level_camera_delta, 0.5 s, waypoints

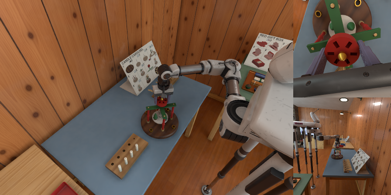R 96 765 708, 0 100 0, -99 0 -16, 66. Base. Camera 990, 0 72 70, 100 0 0

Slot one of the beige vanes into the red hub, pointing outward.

R500493500500500500518 B500500500
